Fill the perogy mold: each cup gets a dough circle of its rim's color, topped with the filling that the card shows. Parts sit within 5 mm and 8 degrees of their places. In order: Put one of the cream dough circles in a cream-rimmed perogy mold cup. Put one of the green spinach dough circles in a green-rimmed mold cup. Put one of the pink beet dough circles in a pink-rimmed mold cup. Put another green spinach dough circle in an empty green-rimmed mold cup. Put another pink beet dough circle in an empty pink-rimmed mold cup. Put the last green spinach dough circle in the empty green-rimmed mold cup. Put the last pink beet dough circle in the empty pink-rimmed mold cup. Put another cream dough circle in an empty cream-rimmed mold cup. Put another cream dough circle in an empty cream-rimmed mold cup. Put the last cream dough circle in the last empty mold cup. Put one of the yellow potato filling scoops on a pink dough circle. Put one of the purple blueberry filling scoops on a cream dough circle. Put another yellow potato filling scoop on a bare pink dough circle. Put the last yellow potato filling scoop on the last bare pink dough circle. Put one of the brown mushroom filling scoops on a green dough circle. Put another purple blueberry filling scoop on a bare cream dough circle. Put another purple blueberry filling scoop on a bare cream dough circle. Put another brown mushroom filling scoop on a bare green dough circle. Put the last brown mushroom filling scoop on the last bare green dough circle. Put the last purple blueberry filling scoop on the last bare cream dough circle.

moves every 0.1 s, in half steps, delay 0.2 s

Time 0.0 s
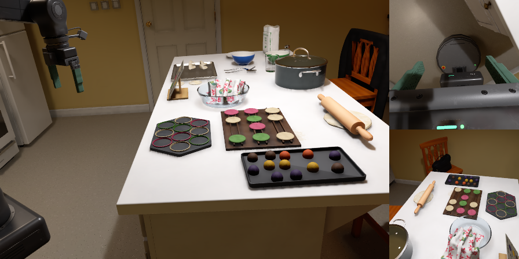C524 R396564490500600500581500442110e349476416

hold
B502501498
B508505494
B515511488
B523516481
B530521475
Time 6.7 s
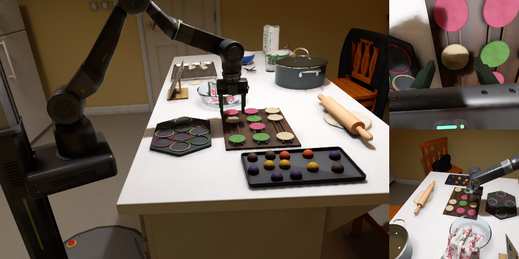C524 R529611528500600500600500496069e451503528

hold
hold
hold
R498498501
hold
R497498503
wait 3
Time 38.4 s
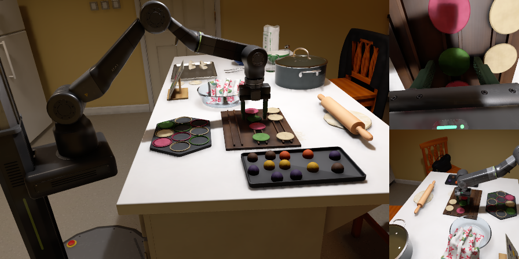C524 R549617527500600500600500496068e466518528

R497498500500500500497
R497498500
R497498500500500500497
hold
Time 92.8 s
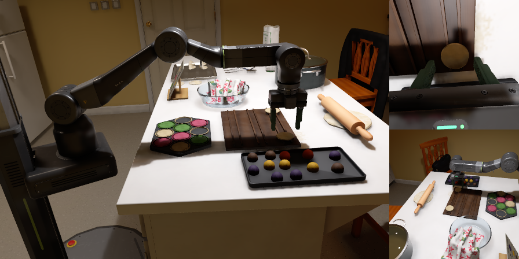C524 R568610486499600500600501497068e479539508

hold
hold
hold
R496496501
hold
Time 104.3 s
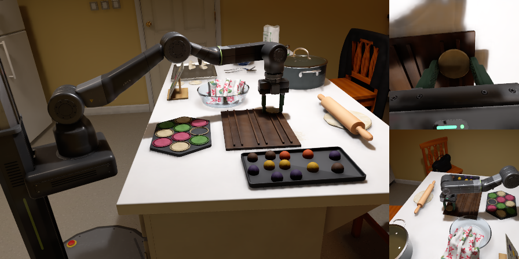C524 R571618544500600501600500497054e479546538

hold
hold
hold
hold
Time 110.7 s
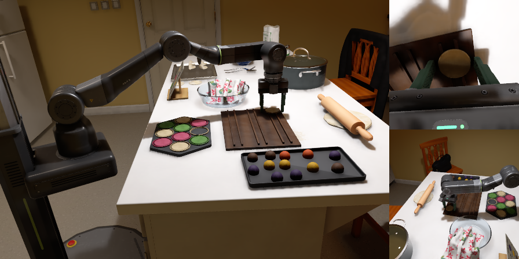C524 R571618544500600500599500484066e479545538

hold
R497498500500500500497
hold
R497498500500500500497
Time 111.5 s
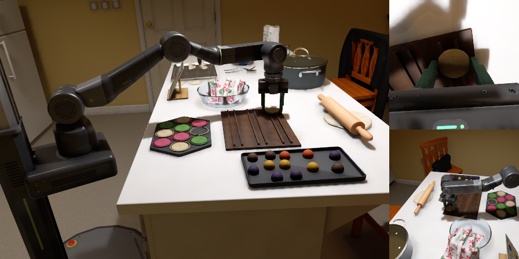C524 R571618544500600500599500484057e479545538

hold
R497498500500500500497
R497498500500500500496
R497498500500500500509
hold
R498498501500500500497
hold
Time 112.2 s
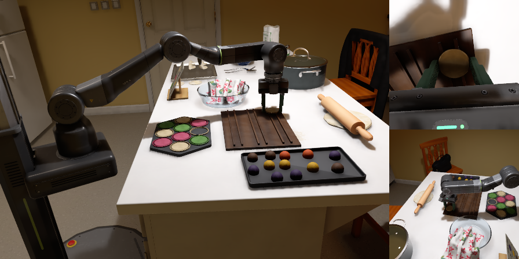C524 R571618544500600500599500484056e479545538

hold
R497498500500500500509
hold
R497498500499500498497
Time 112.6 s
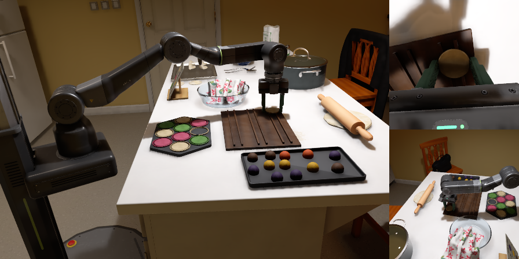C524 R571618544500600500599500484054e479546538

hold
hold
R497498500500500500509
hold
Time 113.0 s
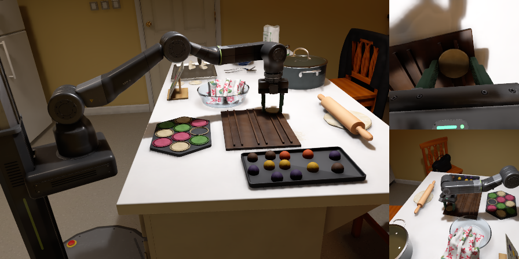C524 R571618544500600500599500484055e479545538

hold
R497498500500500500515
hold
hold
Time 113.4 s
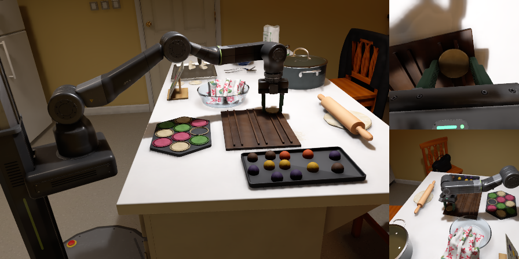C524 R571618544500600500599500484069e479545538

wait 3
R497496500
R497496500502500499497
hold
R498500501
hold
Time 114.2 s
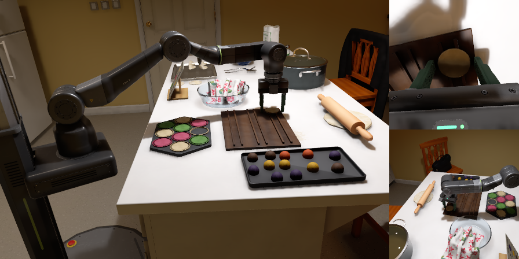C524 R571618544500600500599500484069e479545538

R497500503500500500497
hold
R497498500500500500497
hold
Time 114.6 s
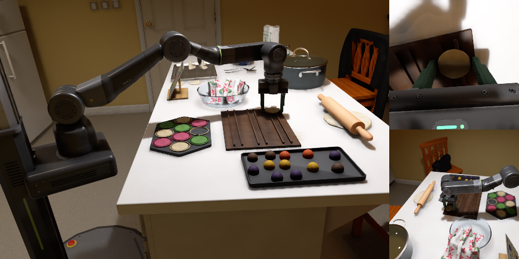C524 R571618545500600500599500484060e479545538

R497498500500500500497
hold
hold
hold
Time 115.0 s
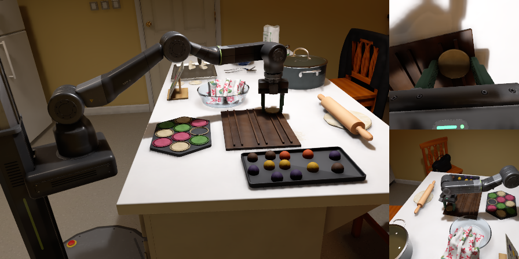C524 R571618545500600500599500484057e479545538

hold
hold
hold
R497496500500500500507
R497494500
R497494500
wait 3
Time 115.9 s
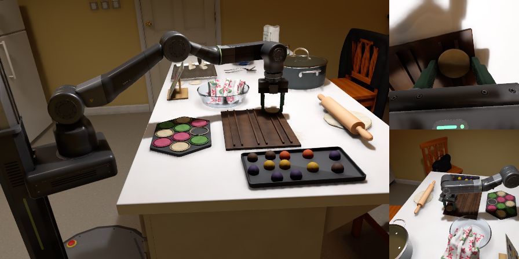C524 R571617544500600500599500484064e479545538

hold
hold
R497500500500500500497
R497502500500500500496
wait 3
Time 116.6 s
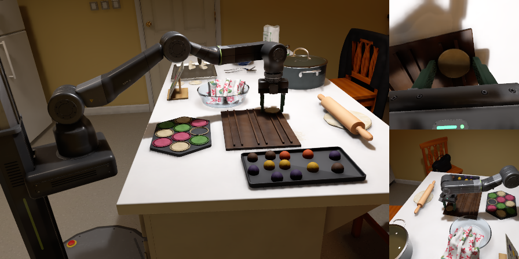C524 R571618544500600500599500484064e479545538

R498498501499500498497
hold
hold
hold
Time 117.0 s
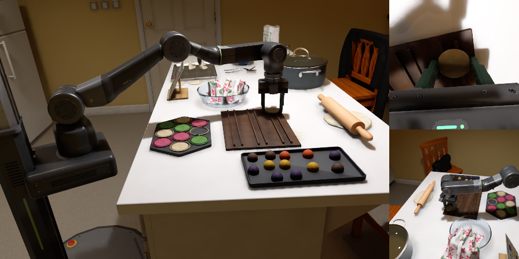C524 R571618545500600500599500484058e479545538

R497498500500500500497
R497498500500500500496
hold
hold
R497476500
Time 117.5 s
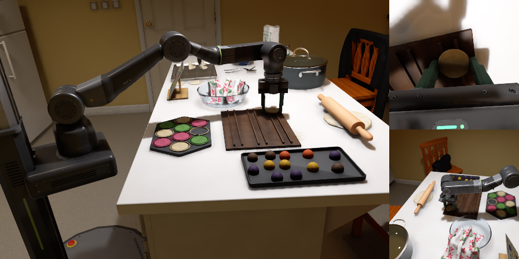C524 R571618545500600500599500484054e479545538

R492454497
R464440486
R433442471
R411452460
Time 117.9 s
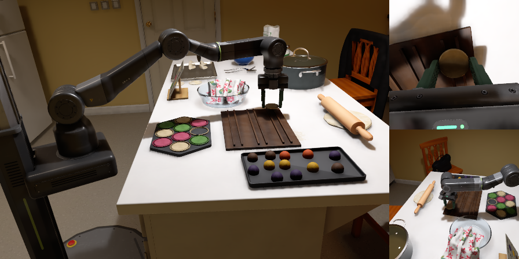C524 R566609542500600500599500484054e476538537

R401472458
R398484458
R399488455
R399492455
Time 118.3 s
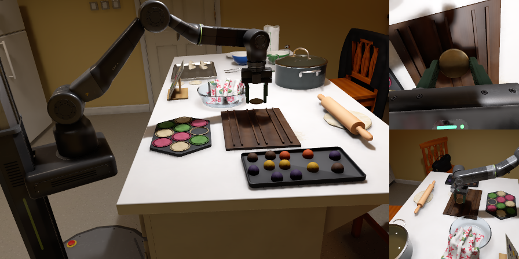C524 R548603534501600500599499484054e460513531

R397496457
R398500458
R399504455
R399510455
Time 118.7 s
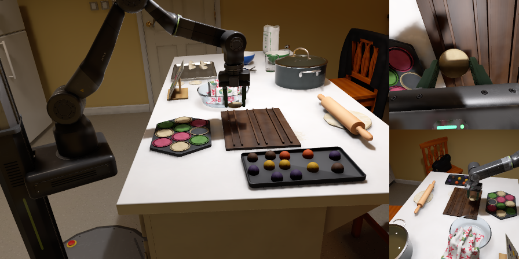C524 R523603523501600500599499484054e445498525

R400514457
R408520460
R418526465
R439528475
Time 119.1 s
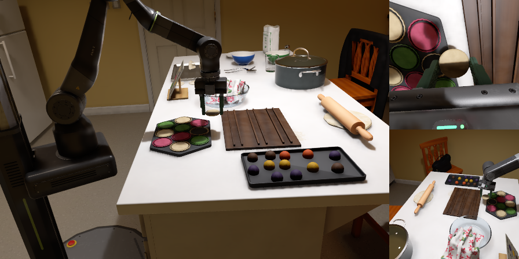C524 R505606514501600500599499484054e433489521

R463526484
R484516493
hold
hold
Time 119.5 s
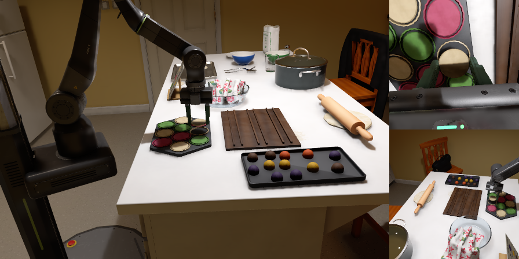C524 R496612511500600500599500484054e430488519

hold
hold
hold
R500498500
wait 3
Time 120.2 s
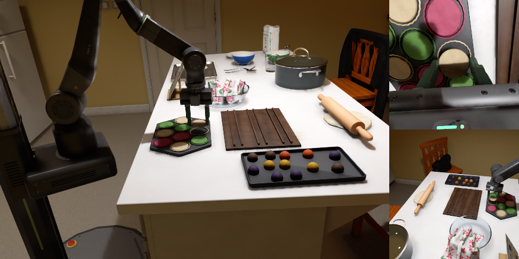C524 R496611511500600500599500484054e431488519

R497512500
R498526501
R498526501
R497520500500500500515
R497510500
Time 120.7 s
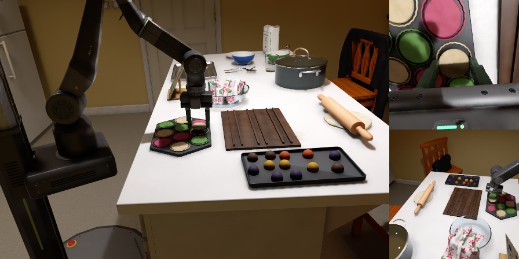C524 R496616511500600500599500484054e433490520

R497504500
hold
hold
hold
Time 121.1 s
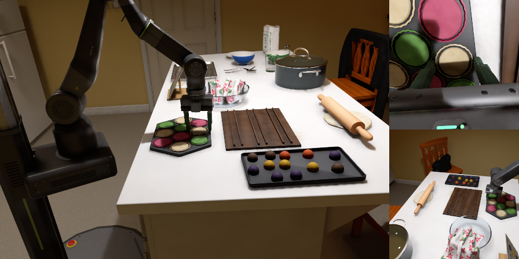C524 R496617511500600500599500484069e435490520

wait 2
R498478501
R503456500500500500473
R521438500
R544434499
R569448501
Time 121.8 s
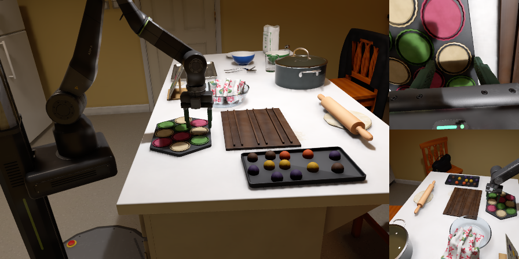C524 R497611511500600500599500484069e431488519

R587470500
R589490500
R582500501
R561508500
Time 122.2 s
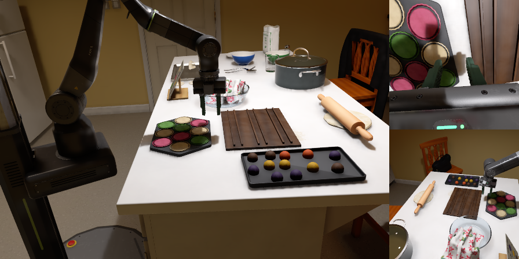C524 R516602511500600500599500484042e439493519

R537514500
R516508500
hold
R497498500
